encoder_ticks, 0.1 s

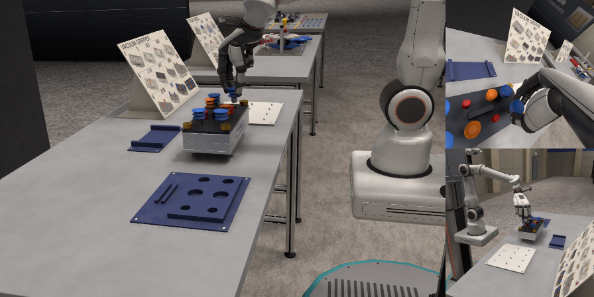R joints -4 -11 118 -54 65 53, 534 -64 149, 0 0 -100, 63 -77 0, 29, tips 21 41 176, 33 92 178, 8 92 178, -14 61 79, -31 59 72. Torso joints 374. Base. Camera 251 1203 468, 23 -90 -37, -97 -23 -4
2004,1918,3392,1434,2788,2654,29,21,41,176,33,92,178,8,92,178,-14,61,79,-31,59,72,374,0,0,2048

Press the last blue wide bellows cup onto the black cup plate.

2007,1920,3404,1435,2770,2669,14,24,70,167,32,78,174,9,78,172,-15,61,79,-31,59,72,374,0,0,2048
